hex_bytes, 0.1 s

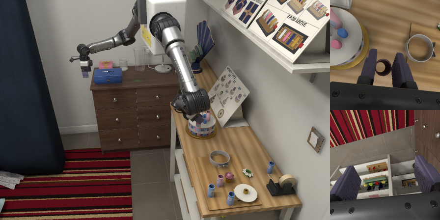R -562 856 1816, 0 100 0, -6 0 100, 94. L 205 899 1298, 71 70 11, 16 0 -99, 29. Base. Camera 1098, 0 54 84, 100 0 0

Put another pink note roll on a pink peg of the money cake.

8008008008008008000008A070C7E081B7F57D7C22800800800
